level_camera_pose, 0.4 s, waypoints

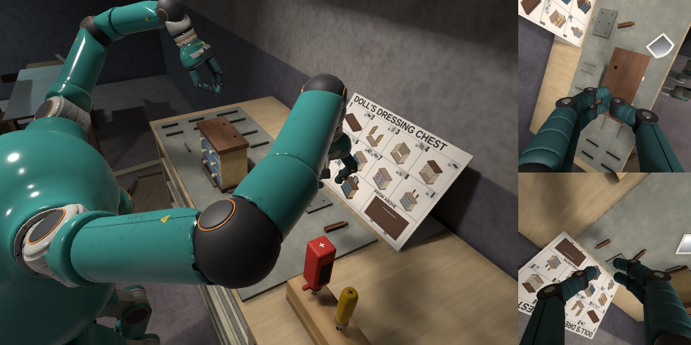R 153 436 559, 21 94 27, -97 16 17, 23, tips 0 -20 145, 12 20 146, -12 20 146. L -132 378 915, 42 91 -3, -67 29 -68, 0, tips 0 3 143, 12 -1 145, -12 1 144. Base. Camera 689, 0 60 80, 100 0 0
R538609390521594527403516517023t500500500i500500500m500500500 L467595479542591497433529432000t500500500i500500500m500500500 B500500500

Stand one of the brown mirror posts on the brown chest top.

R545634400515598514425502566024t500499501i500500501m500500501 Lt500487493i500511494m500509495
